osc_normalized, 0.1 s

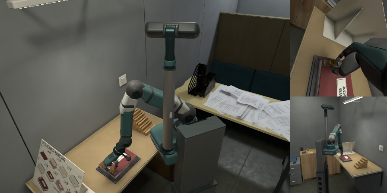R 143 462 78, 12 -3 -99, 3 100 -3, 15, tips 16 25 124, 16 68 125, 6 44 73. Base. Camera -771 536 1188, 79 -28 -54, -36 -93 -4

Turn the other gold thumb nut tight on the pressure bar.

[-0.012, 0.001, -0.003, 0.023, -0.107, 0.141, 0.60, 0.000, 0.000, 0.000, 0.000, 0.000, 0.000, 0.000, 0.000, 0.000, 0.000, 0.000, 0.000]
